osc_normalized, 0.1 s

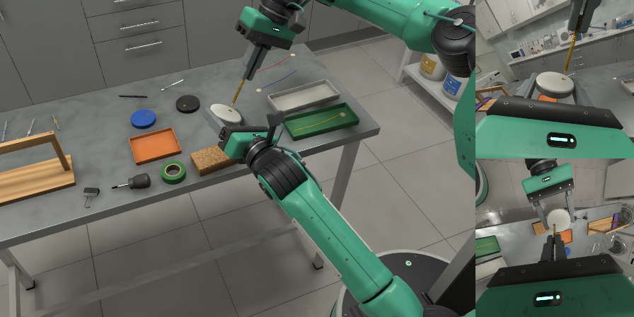R 481 -395 1134, 47 9 -88, 88 7 47, 5. L 541 -380 1051, 20 -98 0, -87 -18 -46, 69. Camera 754 255 1646, -24 -63 -74, -93 37 0

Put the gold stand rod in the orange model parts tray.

[0.025, -0.033, -0.002, 0.036, 0.000, -0.094, 1.00, 0.000, 0.000, 0.000, 0.000, 0.000, 0.000, -0.08]
